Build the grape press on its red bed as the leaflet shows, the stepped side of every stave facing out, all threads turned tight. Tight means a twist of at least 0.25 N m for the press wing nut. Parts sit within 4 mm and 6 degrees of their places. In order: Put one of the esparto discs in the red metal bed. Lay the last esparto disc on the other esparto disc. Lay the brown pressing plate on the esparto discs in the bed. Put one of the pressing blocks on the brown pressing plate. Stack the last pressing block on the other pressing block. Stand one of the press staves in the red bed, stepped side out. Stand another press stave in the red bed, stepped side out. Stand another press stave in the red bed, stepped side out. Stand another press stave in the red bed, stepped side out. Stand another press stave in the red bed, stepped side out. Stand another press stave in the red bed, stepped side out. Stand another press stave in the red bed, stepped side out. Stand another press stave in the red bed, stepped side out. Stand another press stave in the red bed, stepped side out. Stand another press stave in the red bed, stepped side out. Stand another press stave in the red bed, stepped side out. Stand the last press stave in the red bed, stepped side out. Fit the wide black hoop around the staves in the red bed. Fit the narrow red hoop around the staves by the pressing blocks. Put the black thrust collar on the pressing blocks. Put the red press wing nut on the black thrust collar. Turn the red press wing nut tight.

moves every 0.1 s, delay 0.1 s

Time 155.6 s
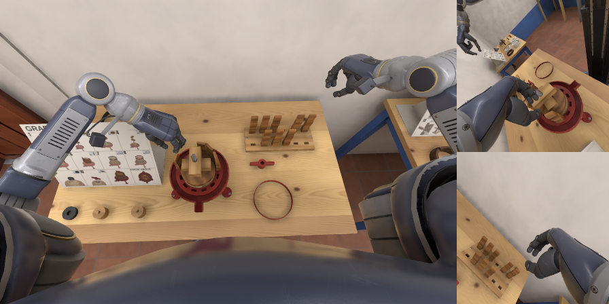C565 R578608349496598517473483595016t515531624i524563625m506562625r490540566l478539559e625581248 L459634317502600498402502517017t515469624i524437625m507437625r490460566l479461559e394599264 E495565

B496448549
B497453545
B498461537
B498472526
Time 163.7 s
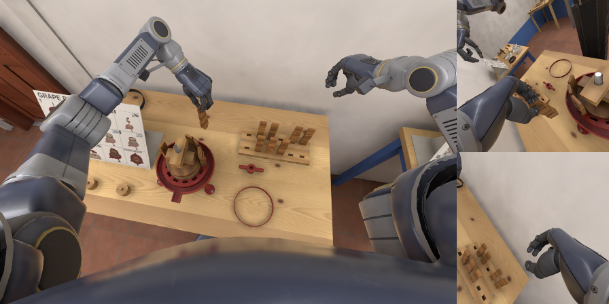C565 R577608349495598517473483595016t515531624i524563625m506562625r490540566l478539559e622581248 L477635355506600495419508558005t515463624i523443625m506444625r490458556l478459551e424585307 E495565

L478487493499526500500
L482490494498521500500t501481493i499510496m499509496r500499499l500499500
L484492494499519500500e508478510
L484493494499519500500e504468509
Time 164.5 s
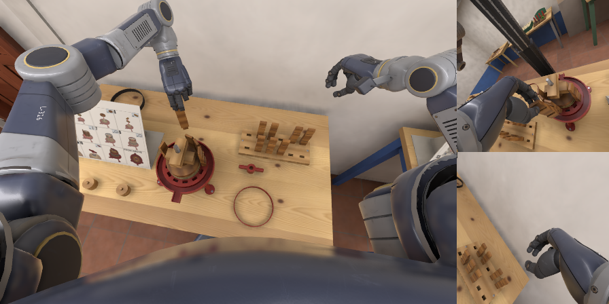C565 R577608349495598517473483595016t515531624i524563625m506562625r490540566l478539559e622581248 L461627351503599490474510596005t514463624i524444625m506443626r490457556l478458551e430563315 E495565

L488539493499513500500
L494544492500507500500
L498540488
L500529482
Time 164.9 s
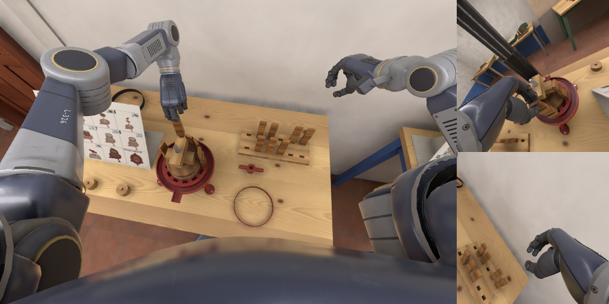C565 R577608349495598517473483595016t515531624i524563625m506562625r490540566l478539559e622581248 L456642349501599489493511599005t514463624i524444625m506443626r490457556l478458551e436568315 E495565

L500517482
L500506489
hold
L499499499
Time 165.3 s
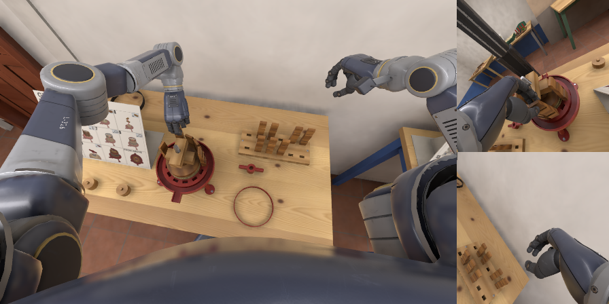C565 R577608349495598517473483595016t515531624i524563625m506562625r490540566l478539559e622581248 L457651343501599489493511599005t514463624i524444625m506443626r490457556l478458551e431572313 E495565

hold
hold
hold
hold
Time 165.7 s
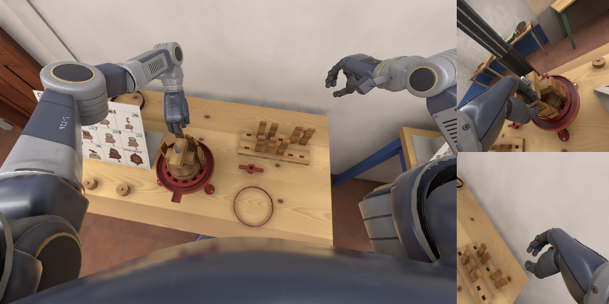C565 R577608349495598517473483595016t515531624i524563625m506562625r490540566l478539559e622581248 L456651343501599489493511599005t514463624i524444625m506443626r490457556l478458551e431572313 E495565

L499499498
hold
L500500498499499499500
L501501498499497499500
L501502498
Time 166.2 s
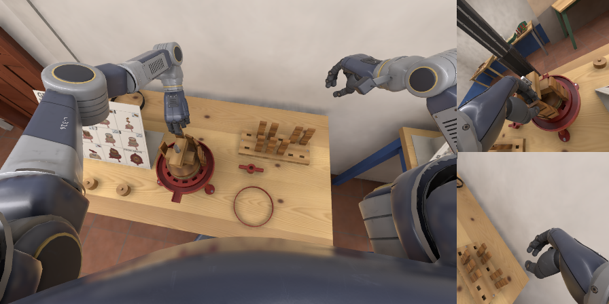C565 R577608349495598517473483595016t515531624i524563625m506562625r490540566l478539559e622581248 L457651343502599488492512599005t514463624i524444625m506443626r490457556l478458551e432572313 E495565

L500502498
L500504498
L499506497
hold
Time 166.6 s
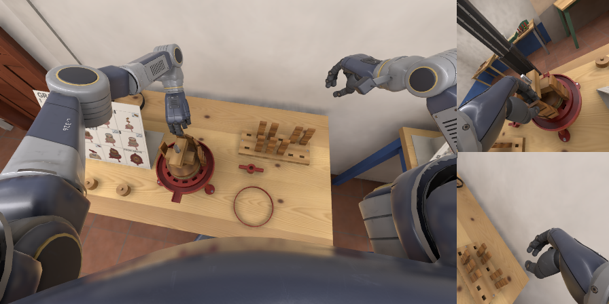C565 R577608349495598517473483595016t515531624i524563625m506562625r490540566l478539559e622581248 L457653343502599488490512599005t514463624i524444625m506443626r490457556l478458551e432574313 E495565

Lt503481493i497509496m500510495
L499499499
hold
hold
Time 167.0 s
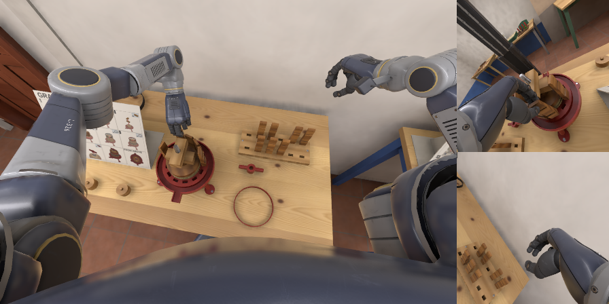C565 R577608349495598517473483595016t515531624i524563625m506562625r490540566l478539559e622581248 L457654343502599488490512599005t515463624i523444625m507444625r490457556l478458551e433574313 E495565

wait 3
L499499497
Le502497501
hold
L499499499
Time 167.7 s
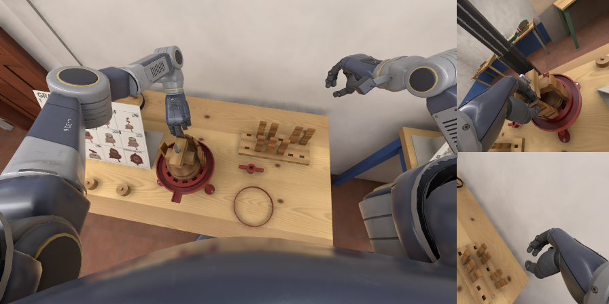C565 R577608349495598517473483595016t515531624i524563625m506562625r490540566l478539559e622581248 L457654343502599488490512599005t515463624i523444625m507444625r490457556l478458551e432574313 E495565

hold
L499500498499501499500
L499501499499502499500
L499500500499502500500t501490496i499505498m499506497
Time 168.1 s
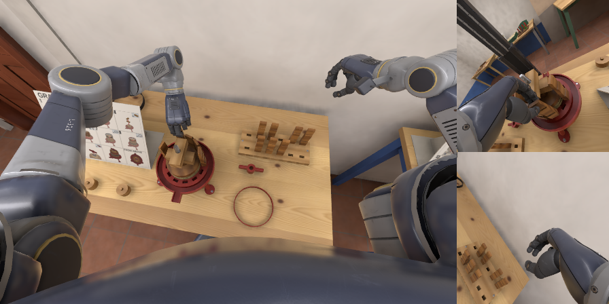C565 R577609349495598517473483595016t515531624i524563625m506562625r490540566l478539559e622582248 L457654343502599488491513599005t515463624i523444625m507444625r490457556l478458551e433574313 E495565

Lt500499500i500501500m500501500
Lt500501500i500499500m500499500
Lt500502500i500497500m500497500
L499500498t500503500i500496500m500496500
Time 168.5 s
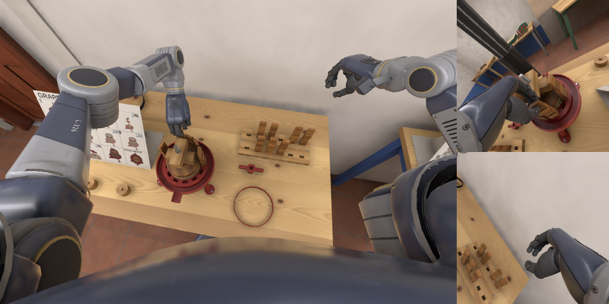C565 R577609349495598517473483595016t515531624i524563625m506562625r490540566l478539559e622582248 L457654343502599487493514599008t515465624i523443625m507443626r490457556l478458551e436575313 E495565

Lt500503500i500496500
Li500499500m500498500
Li500499500m500498500r500501502l500501501
L499494499
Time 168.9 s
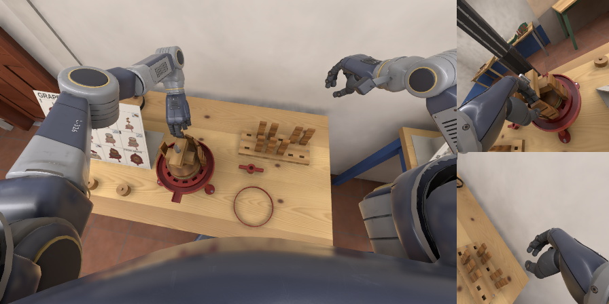C565 R577608349495598517473483595016t515531624i524563625m506562625r490540566l478539559e622582248 L457654343502599487493514599015t514468624i523439625m507439626r490457556l478458551e436575313 E495565

L499484501l500500501
L498476503r500501502l500500502
L498476502r500502506l501501505
L499482500l501501504
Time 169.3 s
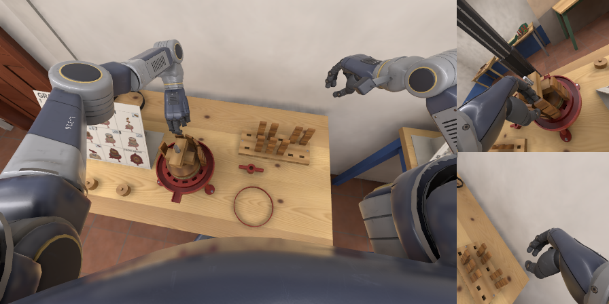C565 R577609349495598517473483595016t515531624i524563625m506562625r490540566l478539559e622582248 L457649345502599487493513599016t514469624i523438625m507437626r490458558l478459552e434572314 E495565

L499491498i501499500l500500502
Lm499500499r500500502l500500502
Lr500500502
Lr500500502
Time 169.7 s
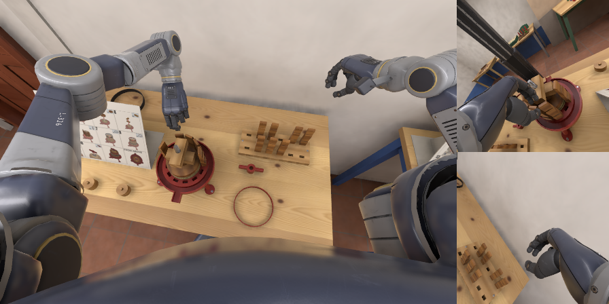C565 R577608349495598517473483595016t515531624i524563625m506562625r490540566l478539559e622582248 L457644345502599487493513599016t514469624i524437625m507437626r490460563l478460557e432569314 E495565

Lr500500502l500500501
L503500501500496500500t501501500
L511500508501487500500l501501501
L518500513501478500500l501501501
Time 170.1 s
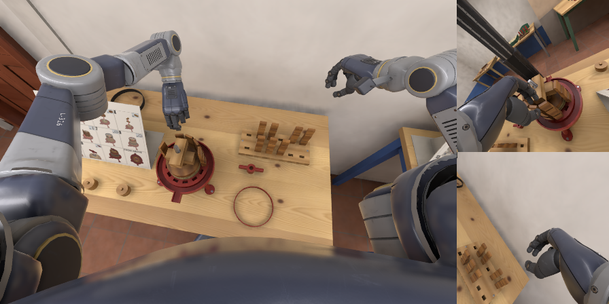C565 R577608349495598517473483595016t515531624i524563625m506562625r490540566l478539559e622582248 L458644345502599487490514599017t515469624i524437625m506437625r490460566l478460558e433570314 E495565

L524500516501472501500
L526501517501470502500m500499500
L526501516501470501500
L525500515501469501500t500501500i500499500e493499499
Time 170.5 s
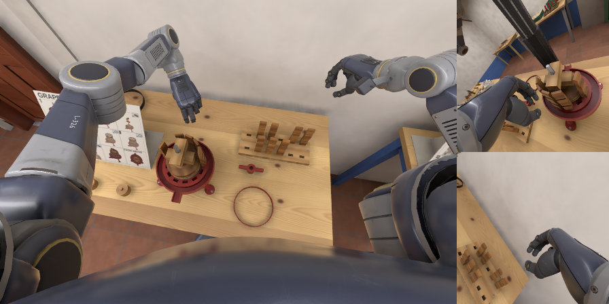C565 R577609349495598517473483595016t515531624i524563625m506562625r490540566l478539559e622582248 L468645353505599489453512587018t515470624i524437625m506437625r490460566l479461559e440573314 E495565

L525500514502469501500e481496499
L525500512502469501500
L526500511502469501500
L527500510501469501500m500499500
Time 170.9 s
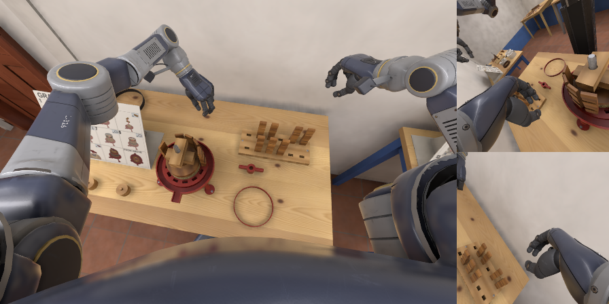C565 R577608349495598517473483595016t515531624i524563625m506562625r490540566l478539559e622581248 L480645360507600493418509557019t515470624i524436625m506436625r490460566l479461559e433572313 E495565

L528500508501469500500e479498494
L528499505502469500500i500499500e480494496
L528499503501469501500
L528500501501469501500t500501500
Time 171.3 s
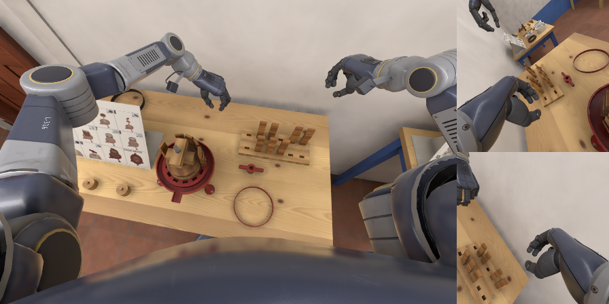C565 R577609349495598517473483595016t515531624i524563625m506562625r490540566l478539559e622582248 L493646364507600497401507513020t515470624i524436625m506436625r490460566l479461559e424571311 E495565

L528501498501470501500e498482503
L523500496501476501500e502482504
L511499496501488500500e499499500
L502499497e495517495
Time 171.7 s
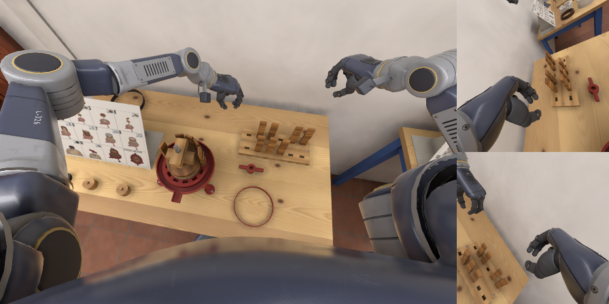C565 R577608349495598517473483595016t515531624i524563625m506562625r490540566l478539559e622581248 L505646365505600500405505470021t515471624i524435625m506435625r490460566l479461559e423565312 E495565

Le495524493
L498500498500500500500e498526493
Le499525492
Le501525492
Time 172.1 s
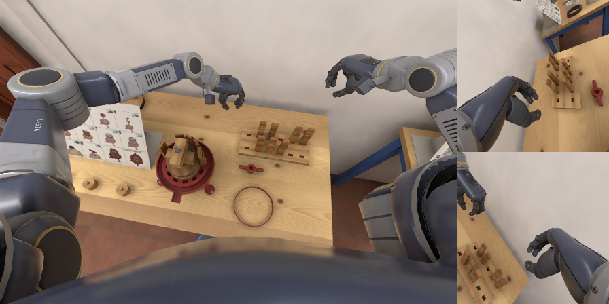C565 R577608349495598517473483595016t515531624i524563625m506562625r490540566l478539559e622581248 L505646364505600501405505468021t515471624i524435625m506435625r490460566l479461559e421574310 E495565

Le502526491
Le504526491
Le506525490
Le509524490
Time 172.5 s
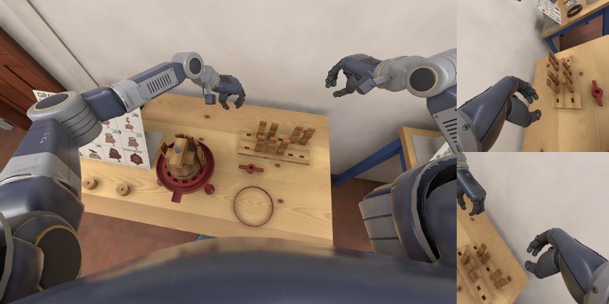C565 R577608349495598517473483595016t515531624i524563625m506562625r490540566l478539559e622581248 L505646364505600501405505468021t515471624i524435625m506435625r490460566l479461559e421584306 E495565

Le511524490
L499500499e512523490
Le514521490
Le515520490
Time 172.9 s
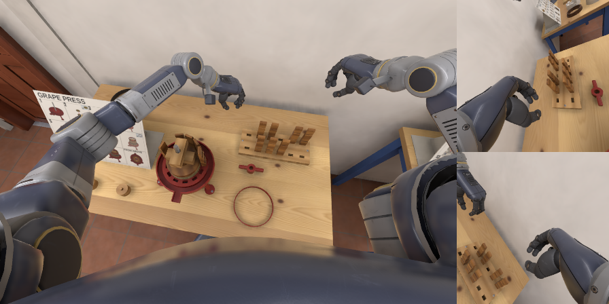C565 R577608349495598517473483595016t515531624i524563625m506562625r490540566l478539559e622581248 L505646364505600501405505468021t515471624i524435625m506435625r490460566l479461559e425595301 E495565

Le516518491
Lm500499500e517517491
L507499496500492501500e518518488
L520501492500479502500e516517487
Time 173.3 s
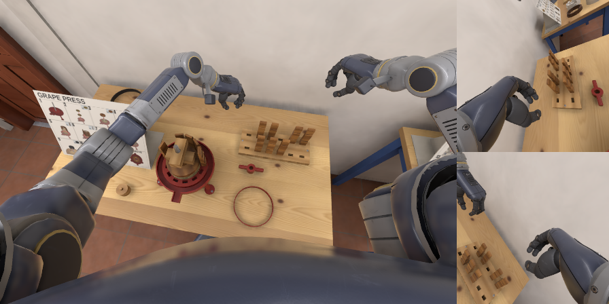C565 R577608349495598517473483595016t515531624i524563625m506562625r490540566l478539559e622581248 L505646364505600501405505468021t515471624i524435625m506435625r490460566l479461559e432604296 E495565

L528500487500471502500
L531500483500469501500
L531500481500469500500
L530500481499469501500
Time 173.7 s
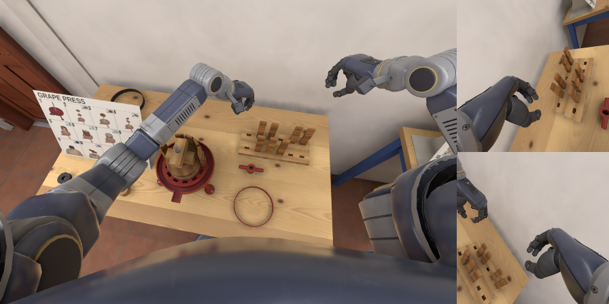C565 R577608349495598517473483595016t515531624i524563625m506562625r490540566l478539559e622581248 L516647360502600501424503435021t515471624i524435625m506435625r490460566l479461559e438611291 E495565

L530505481499469501500
L530512481500469501500
L525525483500473501500
L519538487500480501500
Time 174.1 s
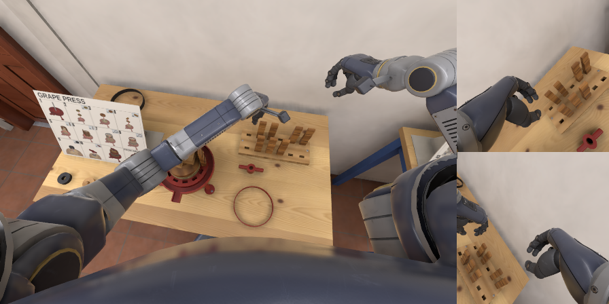C565 R577608349495598517473483595016t515531624i524563625m506562625r490540566l478539559e622581248 L529649351501600500462501407021t515471624i524435625m506434625r490460566l479461559e451613289 E495565

L510541492500489500500
L503535496500496500500
L499523498
L498509499
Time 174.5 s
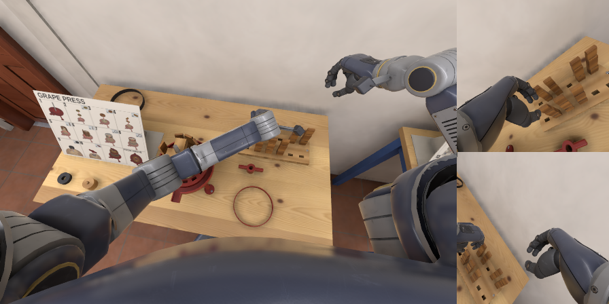C565 R577608349495598517473483595016t515531624i524563625m506562625r490540566l478539559e621581249 L535666348499600500481500402021t515471624i524435625m506434625r490460566l479461559e458614286 E495565

hold
hold
hold
hold
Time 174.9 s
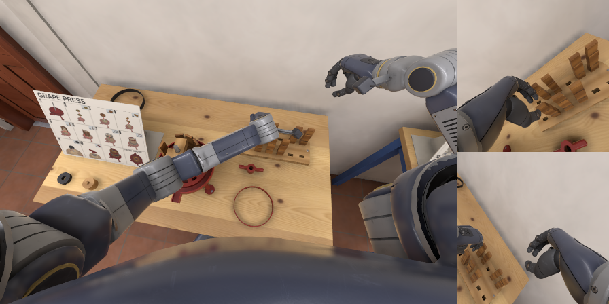C565 R577608349495598517473483595016t515531624i524563625m506562625r490540566l478539559e621581249 L535668348500600500481500402021t515471624i524435625m506434625r490460566l479461559e459614285 E495565

hold
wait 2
L499507499
L500514498t500498500i500502500m500503500e502498502
L500516498t500495499i499501500m500502500r500500499
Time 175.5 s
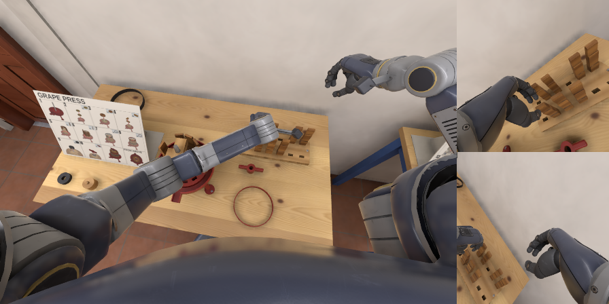C565 R577608349495598517473483595016t515531624i524563625m506562625r490540566l478539559e621581249 L535670348500600500481500402021t515471624i524435625m506434625r490460566l479461559e459614285 E495565

L499514499t500498500i500502500m500502500r499500500
L498509499t500494498i499502499m500502499r500500499
Lt500501500i500501500m500501500r500499500
L499499499t500496499i500502499m500502499r500500499
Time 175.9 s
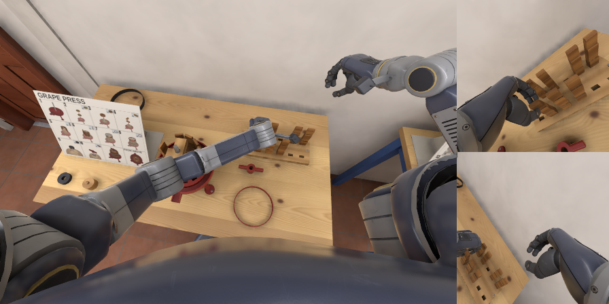C565 R577608349495598517473483595016t515531624i524563625m506562625r490540566l478539559e621581248 L535676348499600500481500402015t515467624i524438625m506437625r490460566l479461559e460614285 E495565

Lt500501501i500501501m500502501r500500501
Lt500499501i500503501m500503501
Lt500499501m500504501
Lt500497501i500505500m500505500
